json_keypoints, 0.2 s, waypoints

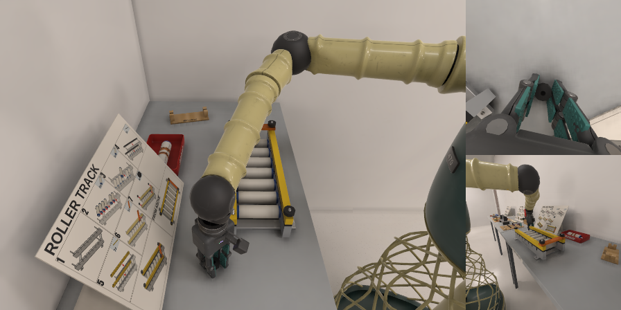R 633 237 19, 1 0 -100, 46 89 1, 26. Base. Camera 466 578 665, 26 -73 -63, -93 -36 2
{"arm": {"points": [631.7, 237.1, 139.4, 622.4, 216.7, 19.3, 643.9, 257.9, 19.6]}, "base": [0.0, 0.0, 0.000]}

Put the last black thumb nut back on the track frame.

{"arm": {"points": [631.5, 237.1, 139.3, 628.3, 228.3, 19.2, 637.6, 246.2, 19.4]}}
